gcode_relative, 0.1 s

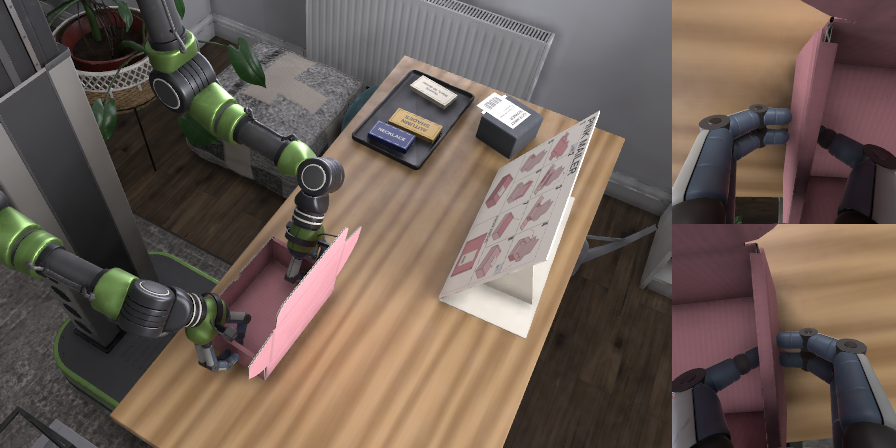R 472 -126 833, 43 -2 -90, -6 -100 0, 4, tips 0 -20 126, 12 1 128, -12 1 128. L 487 126 820, 11 0 -99, -5 -100 0, 8, tips 0 24 130, 12 -1 127, -12 -1 127. Base. Camera 850 -451 1900, -28 53 -80, 86 51 3

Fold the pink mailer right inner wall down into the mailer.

T1 G91 G1 X0.0 Y0.0 Z0.0 A0.2 B1.8 C0.0 S0.1
T1 M100 (thumb) 0.0 -0.8 1.0
T2 G91 G1 X0.3 Y-0.3 Z1.0 A0.0 B0.0 C0.0 S17.5
T2 M100 (thumb) 0.0 4.1 0.0
T2 M100 (index) 0.0 -7.3 0.9
T2 M100 (middle) 0.0 -7.2 1.0
